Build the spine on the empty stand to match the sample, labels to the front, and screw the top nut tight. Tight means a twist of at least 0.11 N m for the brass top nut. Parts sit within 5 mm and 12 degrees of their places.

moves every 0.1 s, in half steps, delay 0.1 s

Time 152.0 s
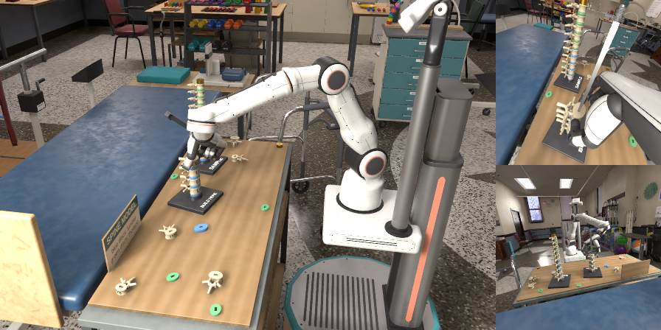C528 R452679597465592515540500592029t523531656i524597656m509564589r485561579l469559572e563597583

Rt500498500i500502500
Rt499497502i499503500
R502498501t499499501i499503501m500499503r500499502l500499502
R502496501t500501500m500499508r501496504
R503482500t501502499i500502501m500499508r501498508l501497507
R507466498t501502499i500501500m500500509r500499506l501499504
R514456491500498500500t500501499m500499508r500499504l501498507
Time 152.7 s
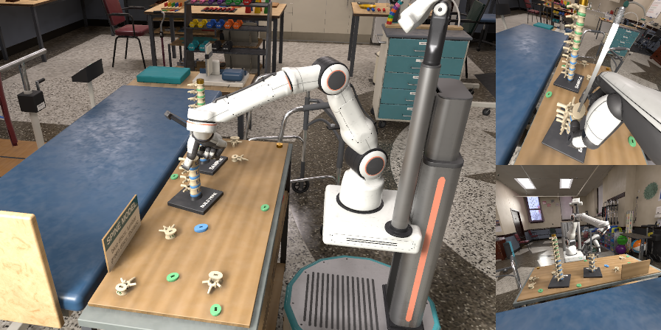C528 R452678596465592515540500592031t523530656i523601657m509563596r486557584l469558575e563596583

R524460480500494497500t500503498i500498499m500499507r500499507l501499507
R532486466500486497500t500502500r500500506l501499505
R537518453499478494500t500502499m500500502l501500503
R543544437499468494500t500501500i500498499l501500500
R543560425500458497500t500503499i500496499m500500497r500500498l500500498
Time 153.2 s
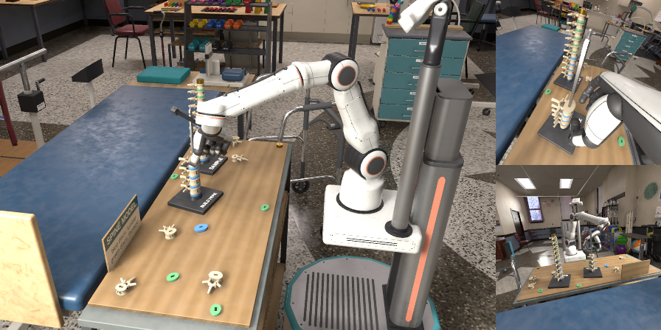C528 R459674587466593511527499596026t523533655i523600656m509562605r486557593l470556585e573592583

R540572415498448499500t500501500i500500501m499500500r500500501l500499500
R532578412498442499500m500500501r500500501l500500501
R526574413498442499500t500499500
R523566418497448500500i500501500
R518562434496460499500
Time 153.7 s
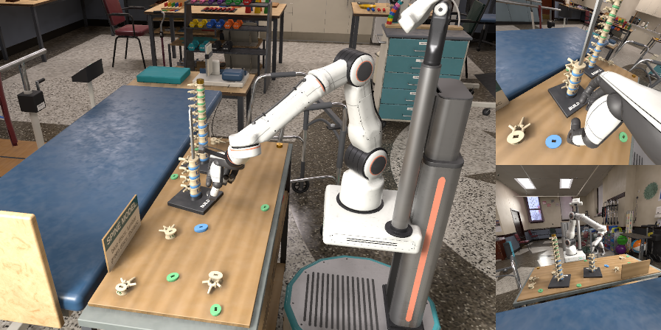C528 R467694562466594495478498598025t523534655i524599657m509562605r486557594l470555585e581590582

R511556454496472499500
R500548473496484499500
R494538488
R493520500
R496504502
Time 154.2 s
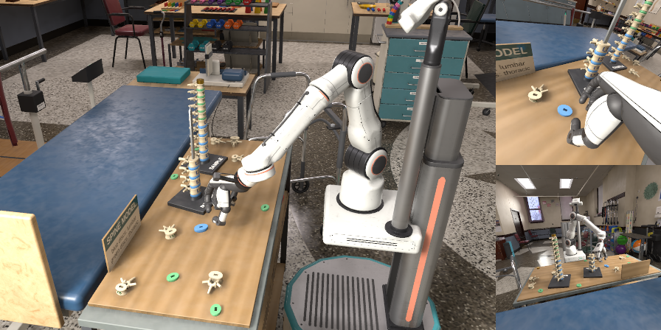C528 R469707552469594487461500592025t523534655i524600657m509562605r486557594l470555585e579591579

hold
R502498501
R499498502
R488502499
R477510498
R468524496
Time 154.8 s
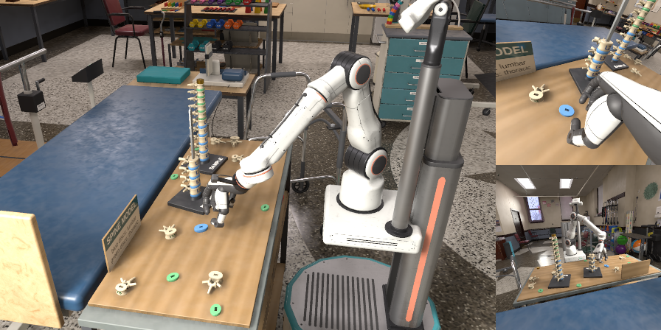C528 R466709552469594487461500592025t523534655i524600657m509562605r486557594l470555585e576592578

R465534494
R476534495
R490528500t501504500i500497500
R500514503t501506500i500495500
R502504501i501495500
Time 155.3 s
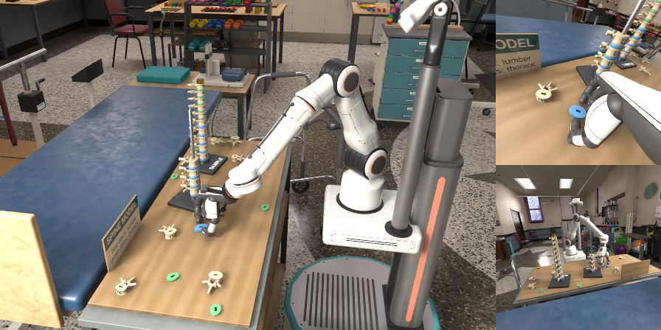C528 R460717551469594487461500592024t523535655i524599657m509562605r486557594l470555585e569596574

Ri501495500
Ri501495500
Rt500502500i500495500
Rt500498500i500499499
Rt500501499i500498498m500500498r500500498l500500498
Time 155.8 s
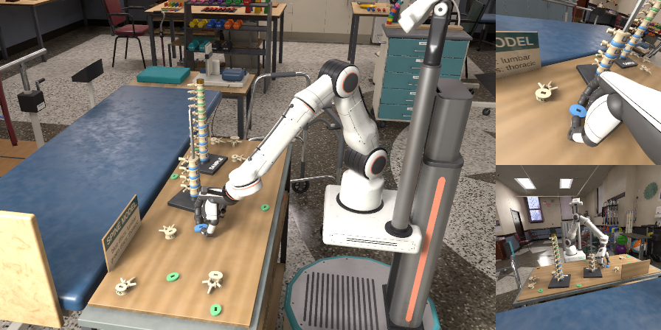C528 R460717551469594487461500592016t524540655i525592657m509562605r486557594l470556585e568596574

Rt500504498i501496497m500499495r500500496l501500496
Rr500500496l501501496
Rt501506498i501494499m500500495r500500496l501501496
Rm500500495r500500496l501501496
Rr500500496
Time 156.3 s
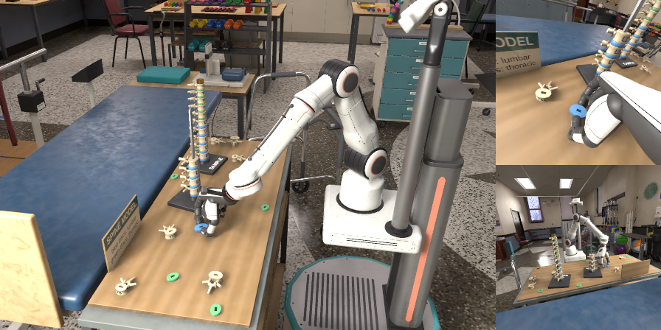C528 R460717551469594487461500592015t524540654i525590656m509562599r486557588l470557580e568596574

Rm500500496r500501496l500501497
Rm500500496r499501496l500501497
Rm500500496r499501496l500501497
Rm500501496r499501497l500501497
hold
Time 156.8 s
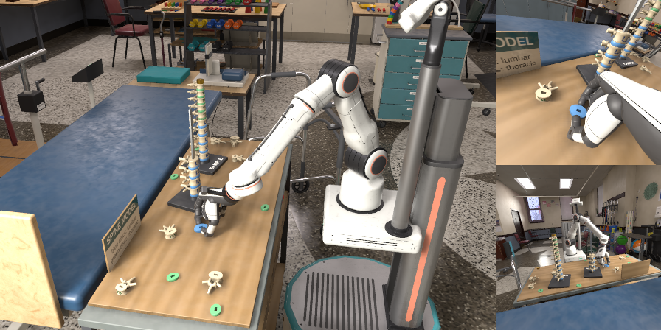C528 R460717551469594487461500592014t524540654i525590656m509561592r486558582l469558574e568596574

Rm500502498r500502498l500501498
R499488502
R499472502
R503444510m500501499r500502499
R510416524499504494500
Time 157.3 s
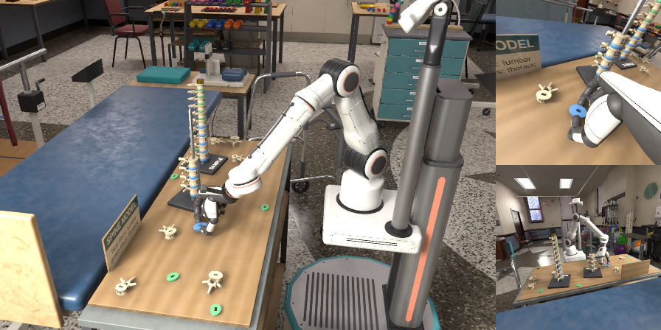C528 R460715551469594487461500592015t524540654i525590656m509564590r486560580l469559572e569595575

R518398543495506486500
R530396561491506479500
R537398574488504476500
R538396580486500475500
R532400585485492477500
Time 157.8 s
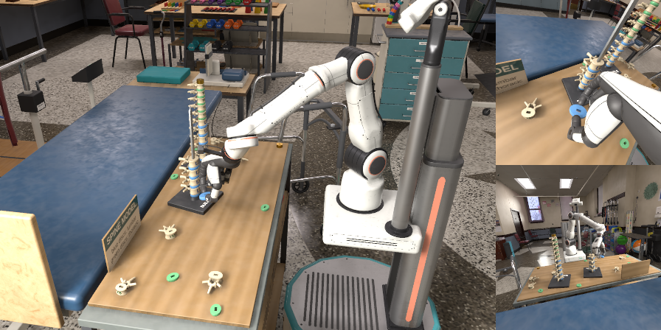C528 R467687565482596481466512593016t525540654i525590656m509564589r486561579l469559572e586588589

R520400589486486482500
R506402591489482492500
R493400591491474499500
R484398587495466504500
R477396580497462510500
